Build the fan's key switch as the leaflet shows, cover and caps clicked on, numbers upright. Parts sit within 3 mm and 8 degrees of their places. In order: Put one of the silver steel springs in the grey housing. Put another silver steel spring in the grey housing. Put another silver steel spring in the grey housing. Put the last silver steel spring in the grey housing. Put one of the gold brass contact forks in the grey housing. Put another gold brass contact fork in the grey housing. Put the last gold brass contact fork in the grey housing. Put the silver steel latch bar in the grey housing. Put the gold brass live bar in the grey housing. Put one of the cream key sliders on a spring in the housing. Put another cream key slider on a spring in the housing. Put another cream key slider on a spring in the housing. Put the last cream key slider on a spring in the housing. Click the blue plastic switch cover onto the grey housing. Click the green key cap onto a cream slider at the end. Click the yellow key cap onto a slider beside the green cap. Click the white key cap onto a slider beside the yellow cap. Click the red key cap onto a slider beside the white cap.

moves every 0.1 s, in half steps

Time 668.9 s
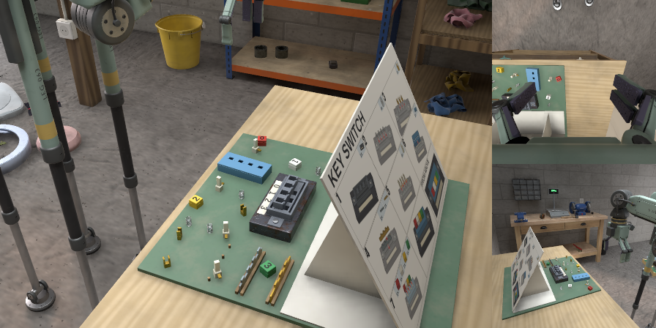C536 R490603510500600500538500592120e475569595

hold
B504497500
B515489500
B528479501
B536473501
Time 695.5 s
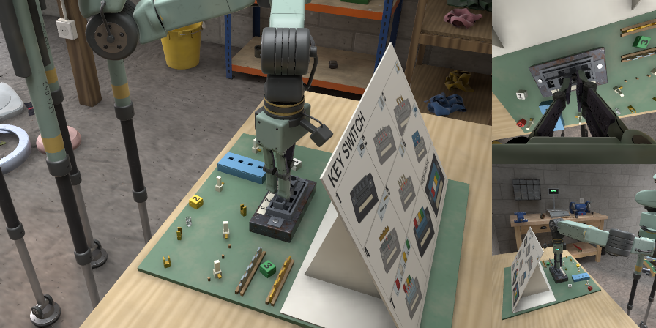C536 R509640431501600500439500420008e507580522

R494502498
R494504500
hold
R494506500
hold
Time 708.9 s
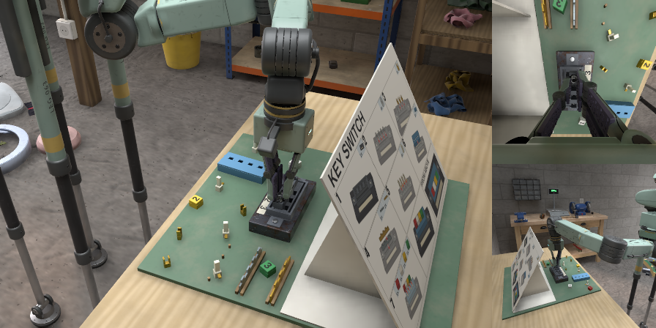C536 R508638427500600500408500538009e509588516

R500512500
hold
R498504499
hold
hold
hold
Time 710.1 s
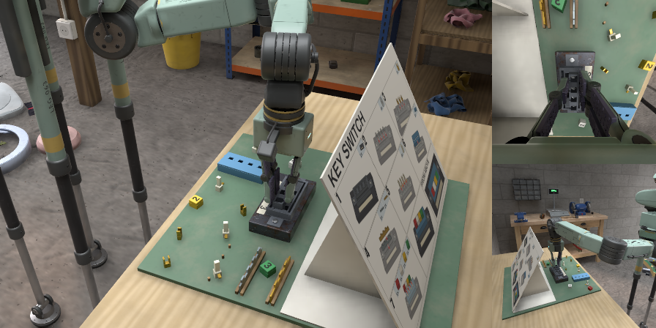C536 R508640427500600500408500538018e509588517

R496494501500504500500
R487484502500512500500
R465482504500534500500
R439490508500560500500
R426512511500574500500
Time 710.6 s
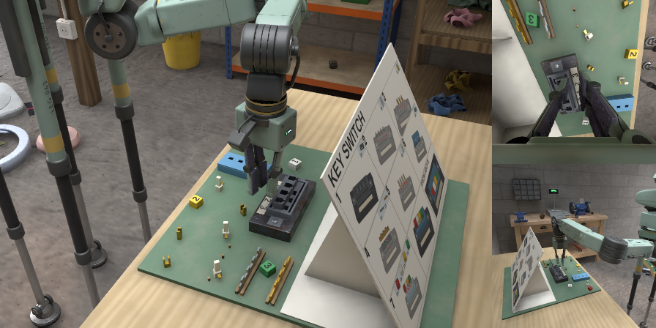C536 R499638428500600500423500564018e509588517

R432536510500568500500
R451546508500548500500
R474536504499524502500
R491522501
hold
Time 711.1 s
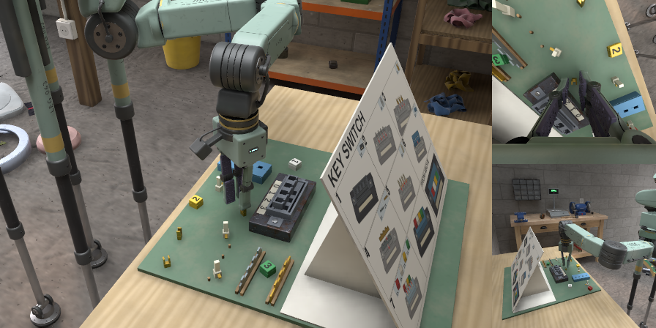C536 R491646429500600499445501584018e510593518

R500502500502500501500
R500500500
hold
hold
hold
R500506500500496500500
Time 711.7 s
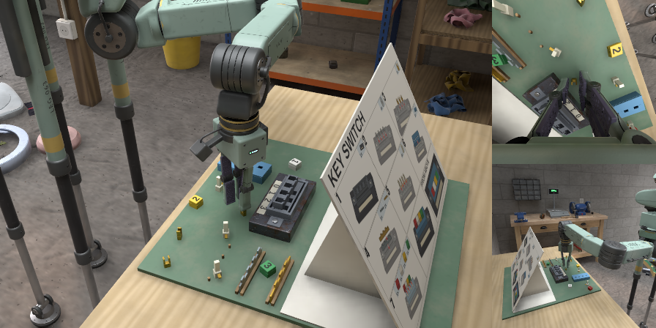C536 R491646429500600500445500584018e510593517

R500514500500492500500
R500516500
R500512500
R500506500
hold
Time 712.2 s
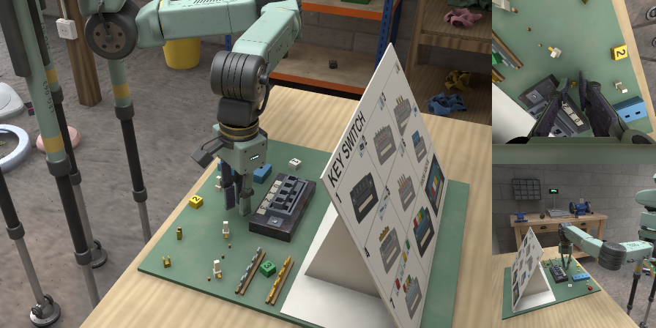C536 R491649429500600500442500582018e510594517

hold
R500500500500500500482
hold
hold
hold
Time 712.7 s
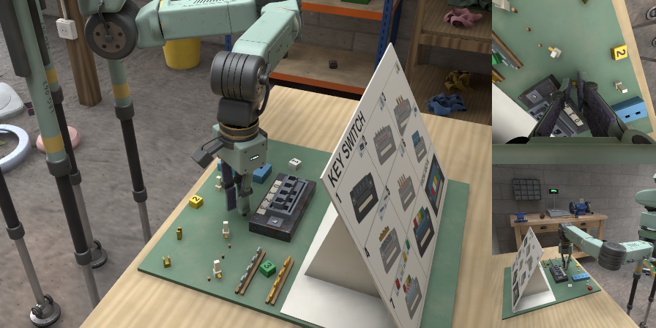C536 R491649429500600500442500582011e510594517

hold
hold
hold
hold
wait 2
R500488500
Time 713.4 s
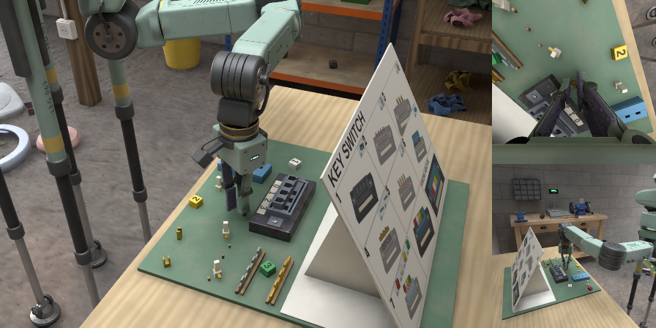C536 R491649429500600500442500582010e510594517

R502474501500502500500
R510448501500514500500
R524430505500530500500
R547432510500558500500
R568454517500584500500e498484520
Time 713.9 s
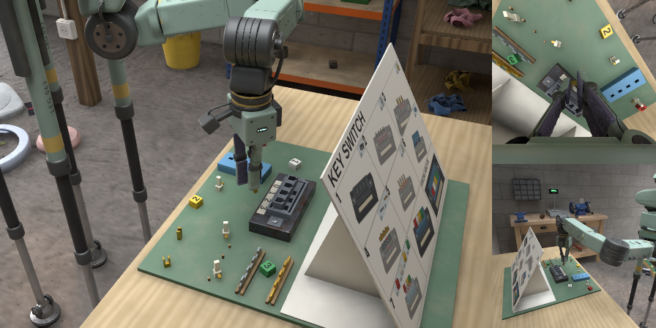C536 R497635431500600500468500595010e509589519

R580480518500598500500e499490523
R582492519500600500500e502502521
R562500515500582500500
R543504511501558498500
R524508505501532498500
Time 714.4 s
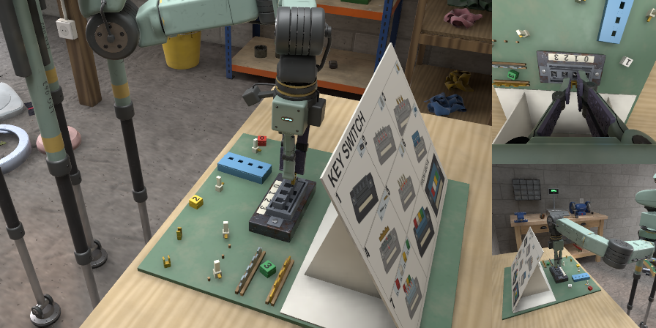C536 R513634434499600500537500593010e510590523

R510510503
R500508500
hold
hold
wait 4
R500508500
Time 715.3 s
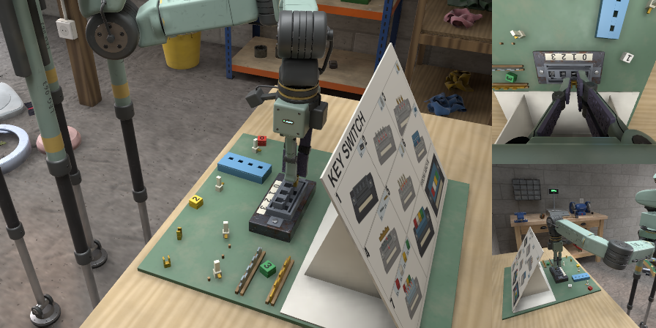C536 R514635435500600500539500592010e510591523

R500518500
R499520502
R498514501
R498512501
R498512501
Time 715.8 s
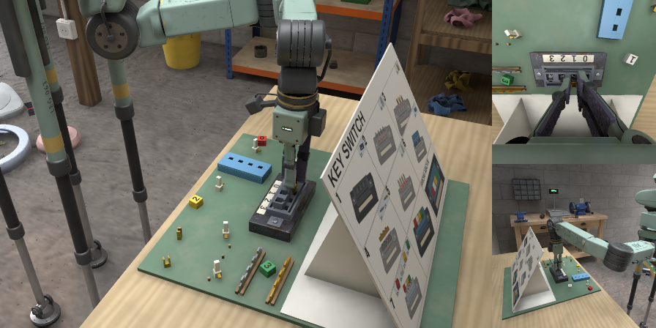C536 R513639435500600500538500592010e510593524

R500508500
R499504498
hold
R500502500
hold
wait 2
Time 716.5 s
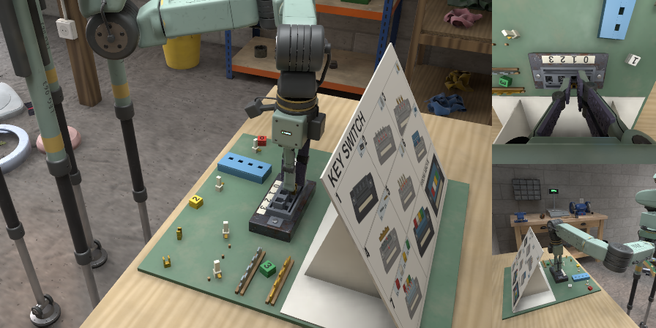C536 R513640435500600500538500592010e511593524

R500500500500500500510
R500500500500500500509
hold
hold
R495496496
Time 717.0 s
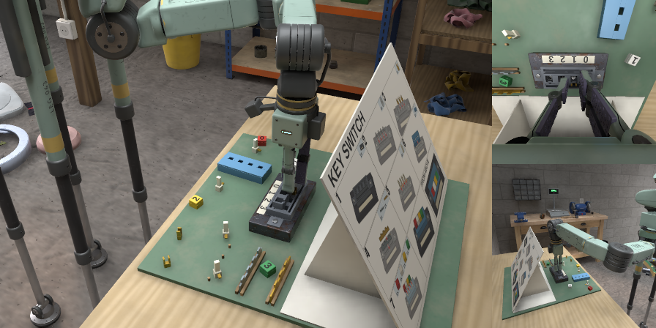C536 R513640435500600500538500592019e511593524

R485486493500498500500
R461480484500494500500
R428486469500488500500
R396496456500484500500
R380500448500480500500
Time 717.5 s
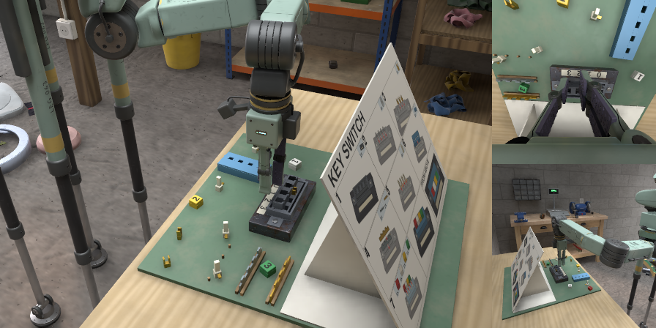C536 R500637429500600500532500595019e510590518

R371500444500478500500
R373502444500480500500
R386516450499482502500
R409536462499486502500
R443544476499490502500
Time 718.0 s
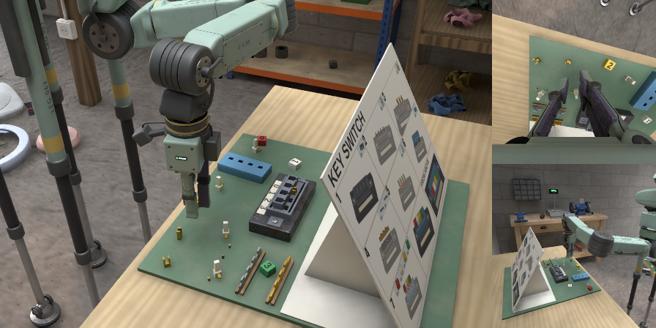C536 R470640416500600500515500599019e505588499

R472538489
R493524496
hold
hold
hold
